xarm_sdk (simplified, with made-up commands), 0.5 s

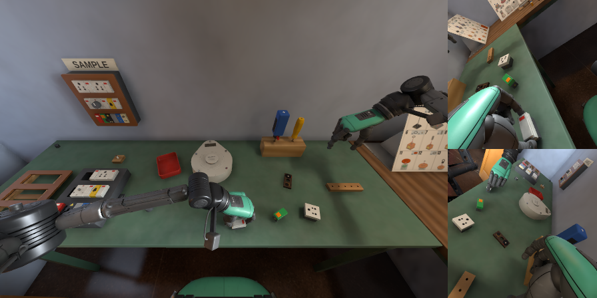R 522 -421 171, -2 -2 -100, 9 100 -2, 43, tips 15 7 125, 15 87 125, 7 44 74, -10 40 66, -22 39 59. L 312 -50 36, -1 0 -100, -15 99 0, 27, tips 15 -16 124, 15 -72 125, 7 -44 73, -10 -40 65, -21 -39 59. Base. Head 0 38. Camera 133 0 536, 72 0 -70, 0 -100 0
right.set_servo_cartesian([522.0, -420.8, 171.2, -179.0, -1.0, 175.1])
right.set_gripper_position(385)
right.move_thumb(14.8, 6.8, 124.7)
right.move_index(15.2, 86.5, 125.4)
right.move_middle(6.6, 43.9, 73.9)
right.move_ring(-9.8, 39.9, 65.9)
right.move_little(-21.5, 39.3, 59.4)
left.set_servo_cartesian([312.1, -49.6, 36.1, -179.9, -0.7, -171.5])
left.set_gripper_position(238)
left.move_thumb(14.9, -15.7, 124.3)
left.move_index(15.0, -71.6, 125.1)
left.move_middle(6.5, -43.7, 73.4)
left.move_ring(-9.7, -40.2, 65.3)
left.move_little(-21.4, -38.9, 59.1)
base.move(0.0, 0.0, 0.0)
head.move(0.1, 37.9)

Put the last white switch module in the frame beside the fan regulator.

right.set_servo_cartesian([522.1, -420.7, 171.2, -179.0, -1.0, 175.1])
right.set_gripper_position(383)
right.move_thumb(15.2, 6.7, 124.7)
right.move_index(15.3, 86.6, 125.5)
right.move_middle(6.6, 43.7, 73.4)
right.move_ring(-9.9, 40.8, 65.3)
right.move_little(-21.3, 39.3, 59.4)
left.set_servo_cartesian([316.1, -22.6, 98.0, -179.9, -0.6, -168.3])
left.set_gripper_position(97)
left.move_thumb(17.2, -39.2, 120.0)
left.move_index(17.6, -49.4, 119.1)
left.move_middle(6.5, -43.8, 68.2)
left.move_ring(-9.6, -40.1, 60.1)
left.move_little(-20.2, -39.2, 53.9)
base.move(0.0, -0.1, 0.0)
